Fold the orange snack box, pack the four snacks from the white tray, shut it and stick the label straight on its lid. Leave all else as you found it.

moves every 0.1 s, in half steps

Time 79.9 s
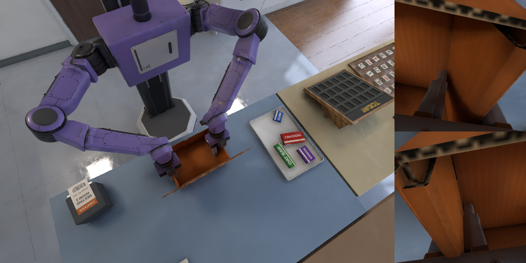C568 R483706281517593468587501549013e395627307 L534704310518592465587502550036e552609393

L515522503502500499500
L515528503503500497490
L515528503506498498490
L511528501507498496490
L510528499506498495490
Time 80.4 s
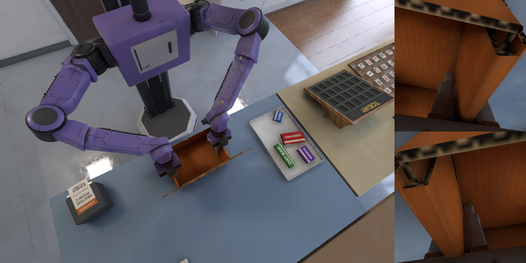C568 R483706281517593468587501549013e396627307 L536704311517592464587504550017e553609394

L509526498505500496491
L506526498505500496492
L506526498504500499492
L506526498504500499492
L505526496503498500493
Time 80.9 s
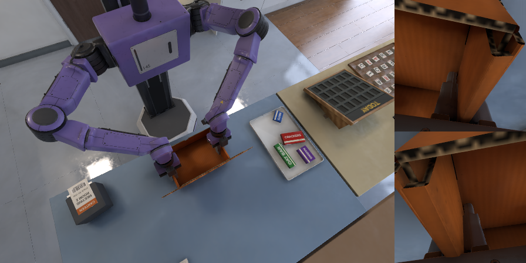C568 R483706281517593468587501549013e396627307 L536704311519592465587501550013e552608394

L505526496501498502493
L505526496503498503494
hold
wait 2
L505532496501498502509
L506538498
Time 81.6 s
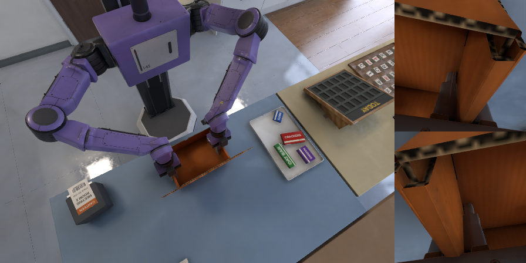C568 R483706281517593468587501550013e396627307 L536705311519592466587501550014e552609394

L509538498501500502509
L511540498e506520495
Le505516496
hold
hold
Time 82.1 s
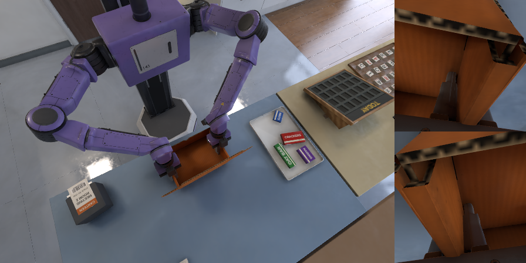C568 R483706281517593468587501550013e396627307 L536706312517593468587501550014e553610393

hold
hold
L513536494495500497490
R495534488493498501511 L513536494495500497510
hold
hold
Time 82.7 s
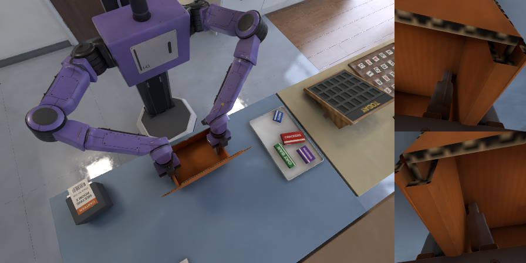C568 R482706281516593468587502550024e396627307 L536706312517593468587501550024e553610393

hold
hold
hold
R498532489 L512532492
R499524490 L509522489
R499512490493500498505 L507510486495500497505
